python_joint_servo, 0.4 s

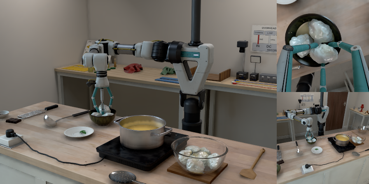R joints 113 85 -115 115 -90 86 -6, 382 -388 62, 0 0 -100, -82 -57 0, 34, tips 0 -23 199, 21 12 199, -20 12 200. Torso joints 382. Base. Camera 1867 721 646, -83 -49 -25, -51 86 -1
arm.servo_j([1.974, 1.490, -2.013, 2.003, -1.575, 1.507, -0.097])
arm.gripper.move(0.034)
arm.move_thumb(0.000, -0.023, 0.199)
arm.move_index(0.021, 0.012, 0.199)
arm.move_middle(-0.020, 0.012, 0.200)
torso.move(0.382)
base.move(0.000, 0.000, 0.000)

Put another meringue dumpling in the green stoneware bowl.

arm.gripper.move(0.057)
arm.move_thumb(0.000, -0.035, 0.199)
arm.move_index(0.030, 0.017, 0.199)
arm.move_middle(-0.031, 0.018, 0.199)
